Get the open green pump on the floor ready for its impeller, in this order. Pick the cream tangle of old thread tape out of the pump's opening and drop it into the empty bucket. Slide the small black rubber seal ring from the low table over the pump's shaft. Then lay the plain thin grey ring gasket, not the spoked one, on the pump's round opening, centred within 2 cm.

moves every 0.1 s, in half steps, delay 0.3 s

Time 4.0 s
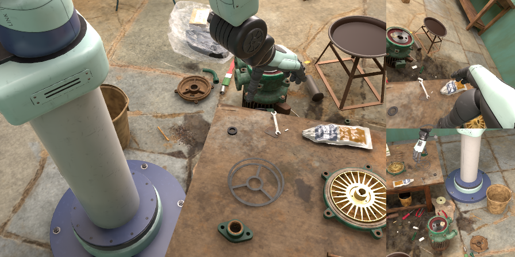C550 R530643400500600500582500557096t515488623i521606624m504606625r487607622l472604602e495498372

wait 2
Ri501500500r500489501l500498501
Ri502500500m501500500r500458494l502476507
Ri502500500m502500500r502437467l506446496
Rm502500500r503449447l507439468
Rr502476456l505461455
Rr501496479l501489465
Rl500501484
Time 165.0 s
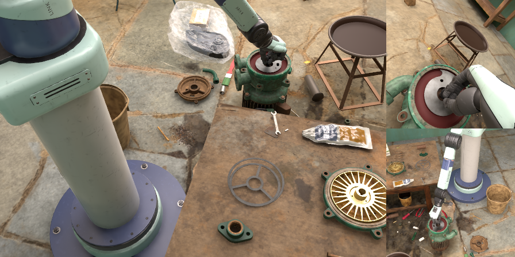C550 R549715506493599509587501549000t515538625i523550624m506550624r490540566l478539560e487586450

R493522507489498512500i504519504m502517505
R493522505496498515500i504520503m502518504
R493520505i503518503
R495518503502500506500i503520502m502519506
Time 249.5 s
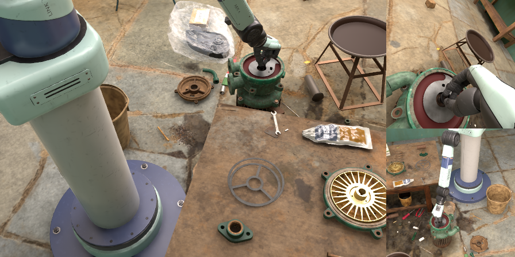C550 R544714504498600499575502566000t513538624i523554625m505550623r490541557l479540552e491581449

Rt502504499i500499500m500503501r499501500l500500501
R494514495t502503499i500501500r500500502
R493520493498500504500i500501500r500499503l501499502
R490526490496500505500m500501501l501499502
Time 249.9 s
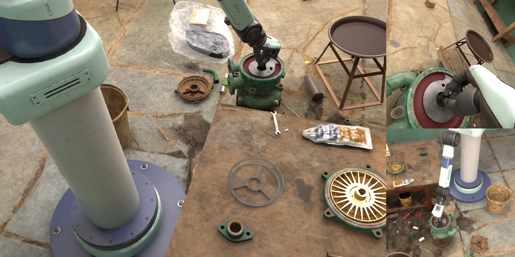C550 R544714504499600499575502566000t514538624i523554625m506553624r490542556l478541551e491580449

R489530488495500506500t502506498i500499500m500499500
R485536486t502510497i499498500m500498500r500501499l500501500
R483538485491500504500t503511497r500501498l500501498
R483538485488500501500i499498500
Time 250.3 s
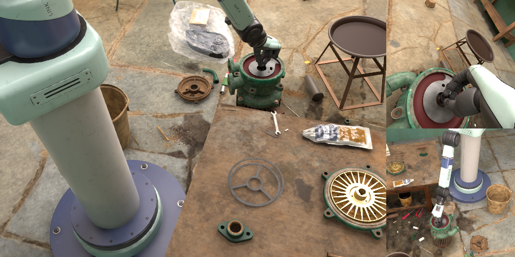C550 R544714505498600499575503566001t513537624i523553624m506553624r490541559l479540554e491581449

R481538484492498496500r500501498
R482538481501498494500t503510497i500499500m500501500r500501498l500501499
R482538478507500500500t503508497
R485538479510500510500t503507498i500500501m500502501
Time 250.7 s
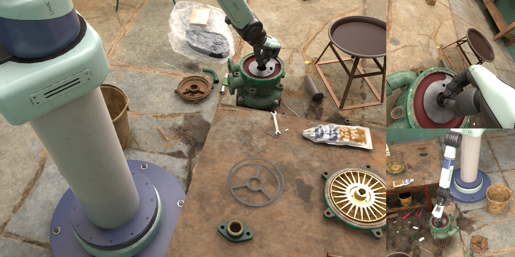C550 R544714505499600496576504565000t513537624i523553624m506551624r490542558l478541552e488581452

R487536482504500519500i500500501r500500501l501499501
R490536485494498523500t503509498i500498500m500499500
R486536487484498519500
R482536488478498510500t502509497m500501500r500500499l500500499
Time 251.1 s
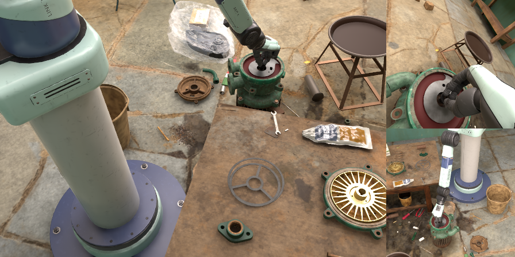C550 R544715504499600502576499566000t513538624i523554624m506552623r490543556l478542551e491582448

R479536488479500498500t501503499i500502501m500504502r499500500l500501500
R478536486485500489500r500499502l500499502
R477536482497500485500t502505498m500502501r500499504l501499503
R478536479506498488500t503508498i500501501m500501501r500499502
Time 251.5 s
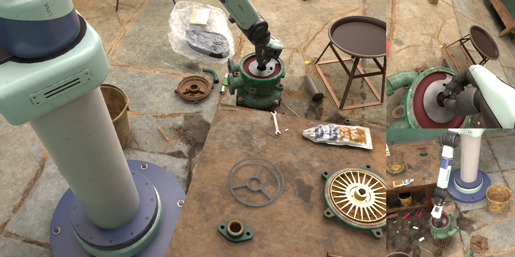C550 R545715505492600496575509566000t513537625i524552623m506552623r490543557l478541552e490583448

R481536476512498499500t503509497i500500501r500500499l500500499
R485536479512500511500t503512496i499498500m500499499
R487534482504500519500r500501497l500501498
R490534485494500523500m500499500l500501498
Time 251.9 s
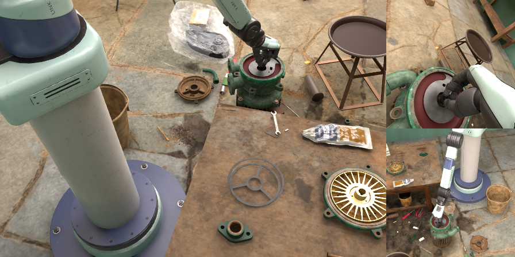C550 R544715505502600497575500566001t513537624i523553623m506553623r490541560l479540554e486582454

R486536487484498519500
R485536489478498510500
R482536488481498496500
R480536485488500489500
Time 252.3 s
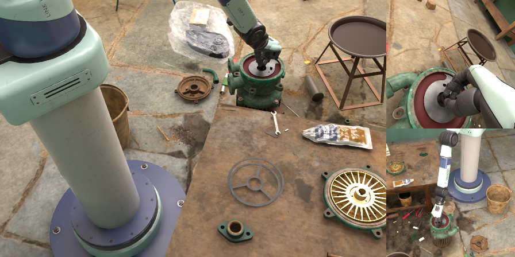C550 R544715505493600501575504566000t513538624i523553624m506551623r490542557l478541552e493583445

R479536480497500492500
R484532480503500501500
R489522484502500503500
R495510489501500502500t504511497i500499500r500501499
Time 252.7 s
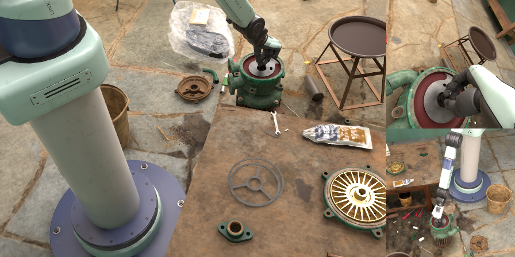C550 R544715505497600495575506565000t512537624i523552623m506551623r490542557l478541551e487583452

R494508492
Rt503508498i500498500m500501501
Rt502507498
R497510495t502506498m500501500
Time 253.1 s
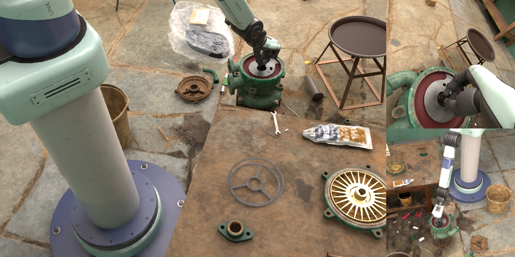C550 R544715504497600498576503565000t513539624i523554624m506551623r490543556l478541551e489581451

Rt502504499i499499500m500501500
R497510495t500496502i500502501m500503502r500498506l501498505
R497504495500500500500m500502501
R499498496t500496501m501503501
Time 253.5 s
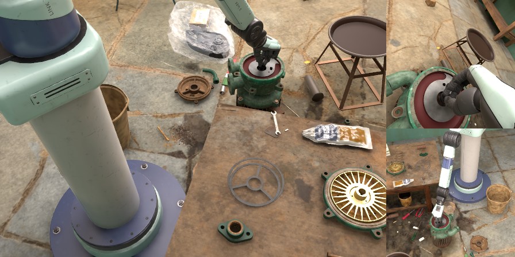C550 R544714504498600498576503565000t515543623i523554625m506553624r490543556l478541551e489581451

R501496497i501503501m501503501r500500502l500500502
R502492499t500495500i501505501m501505501r500500502l500500502
R501492502t500497500m500503500
R501492502i500501500r500500502l500500502
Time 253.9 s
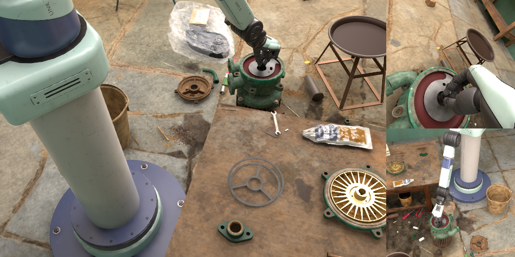C550 R544714504498600498576503565001t515539624i523555625m506555625r490541562l479539556e490581451

Rr500500502
Rl500500502
Rr500499501l501500501
Rr500499501
